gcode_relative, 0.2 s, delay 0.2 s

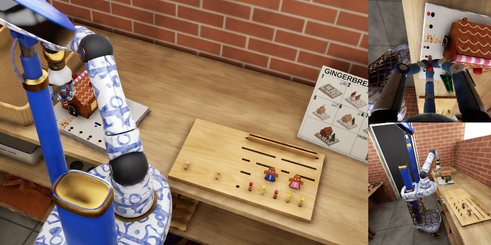R 364 429 980, 0 -2 -100, 89 -46 1, 6, tips 0 -10 146, 11 6 146, -9 6 146. Base. Camera -697 -444 2216, 65 24 -72, 38 -92 3

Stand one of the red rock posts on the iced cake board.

G91 G1 X1.2 Y35.2 Z-24.6 A-0.1 B0.0 C-0.4 S0.0
